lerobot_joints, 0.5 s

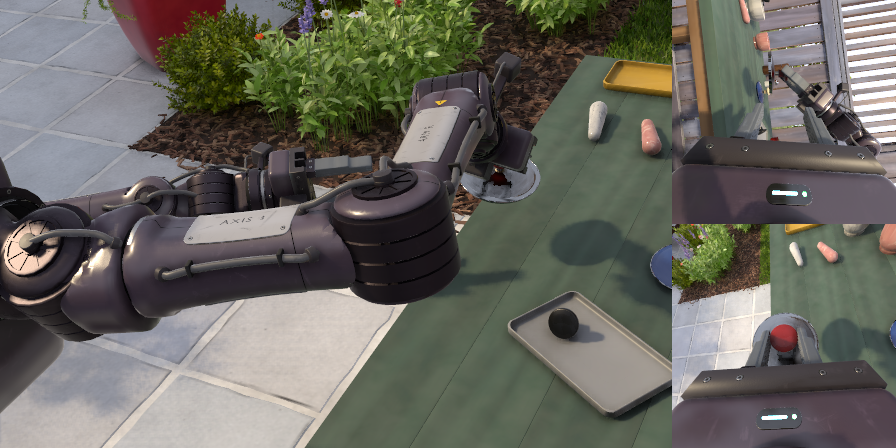R joints 117 72 -124 94 -33 -4 -65, 657 -397 959, 74 12 -66, 1 -99 -16, 36. L joints 42 9 -67 84 -2 -4 -61, 554 -247 949, 48 -88 1, -19 -9 98, 56. Torso joints 653. Camera -381 -838 1662, 67 47 -57, 49 -86 -13
{"right_j1.pos": 116.7, "right_j2.pos": 72.0, "right_j3.pos": -124.2, "right_j4.pos": 94.1, "right_j5.pos": -33.1, "right_j6.pos": -3.6, "right_j7.pos": -64.6, "right_grip.pos": 33, "left_j1.pos": 41.8, "left_j2.pos": 8.6, "left_j3.pos": -66.6, "left_j4.pos": 83.8, "left_j5.pos": -1.5, "left_j6.pos": -3.8, "left_j7.pos": -61.4, "left_grip.pos": 51, "t1.pos": 653.2}

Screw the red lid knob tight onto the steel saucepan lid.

{"right_j1.pos": 104.4, "right_j2.pos": 50.1, "right_j3.pos": -124.2, "right_j4.pos": 71.8, "right_j5.pos": -35.4, "right_j6.pos": -8.9, "right_j7.pos": -55.4, "right_grip.pos": 0, "left_j1.pos": 40.9, "left_j2.pos": 10.6, "left_j3.pos": -66.5, "left_j4.pos": 86.5, "left_j5.pos": -1.4, "left_j6.pos": -4.1, "left_j7.pos": -61.5, "left_grip.pos": 63, "t1.pos": 653.2}
